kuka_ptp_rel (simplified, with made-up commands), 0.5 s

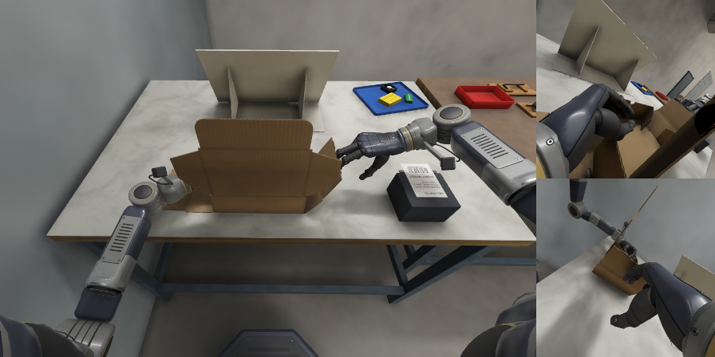R joints 53 77 -87 58 140 -83 -91, 522 -217 864, -1 42 -91, 0 91 42, 75, tips 15 1 125, 24 91 125, 6 92 125, -10 40 66, -21 39 60. L joints 57 28 -64 81 108 -49 -9, 543 84 850, 0 -97 -22, -98 5 -20, 8, tips 18 -33 124, 24 -54 125, 7 -57 126, -9 -40 65, -22 -40 58. Torso joints 469. Base. Head 0 50. Camera 109 -1 1326, 64 0 -77, 0 -100 0

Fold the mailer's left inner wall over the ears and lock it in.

R: PTP_REL {A1 -5.41, A2 -8.32, A3 8.89, A4 -3.39, A5 0.03, A6 -3.08, A7 -0.58}
R: GRIP(48.3)
R: SET_thumb({thumb_x 0.0, thumb_y 9.1, thumb_z -0.1})
R: SET_index({index_x 0.0, index_y -11.7, index_z 0.0})
R: SET_middle({middle_x 0.0, middle_y -10.9, middle_z 0.0})
L: PTP_REL {A1 0.00, A2 -0.04, A3 0.01, A4 -0.07, A5 0.04, A6 -0.03, A7 -0.10}
L: GRIP(9.3)
